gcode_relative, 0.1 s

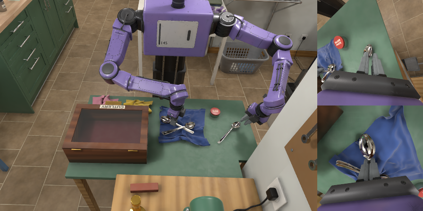R 435 -1 33, 0 -1 -100, -89 46 -1, 6. L 445 356 69, -30 -23 -93, 54 76 -36, 14. Base. Camera 1150 -117 931, -68 3 -73, 0 100 4

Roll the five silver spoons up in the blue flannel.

T1 G91 G1 X-0.8 Y-1.3 Z0.0 A0.0 B0.0 C0.0 S3.7
